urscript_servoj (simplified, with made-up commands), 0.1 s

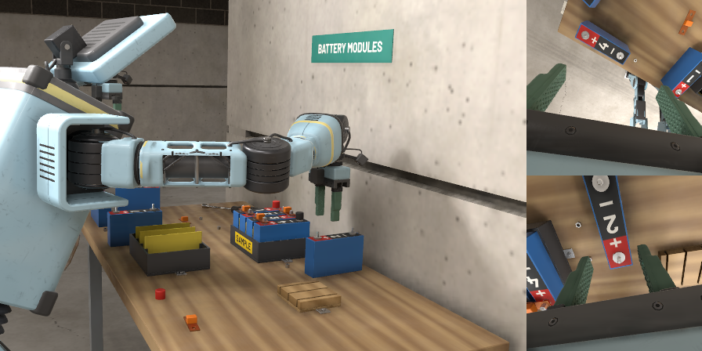R joints 115 45 -77 68 84 -100 37, 610 -377 153, -1 -1 -100, -24 -97 1, 55. L joints 145 67 -86 104 -71 116 -138, 425 384 321, 0 0 -100, 0 -100 0, 110. Torso joints 400. Base. Camera -476 -1334 495, 66 73 -17, 74 -67 3
right: servoj([2.0135, 0.7828, -1.3500, 1.1932, 1.4711, -1.7540, 0.6408])
right: rq_move(127)
left: servoj([2.5283, 1.1655, -1.4953, 1.8155, -1.2359, 2.0171, -2.4079])
left: rq_move(0)
set_torso([0.400])
set_base([0.000, 0.000, 0.0000])

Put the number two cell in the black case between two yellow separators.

right: servoj([1.9747, 0.7326, -1.3570, 1.0788, 1.4399, -1.7007, 0.5746])
left: servoj([2.5289, 1.1659, -1.4949, 1.8167, -1.2354, 2.0175, -2.4070])
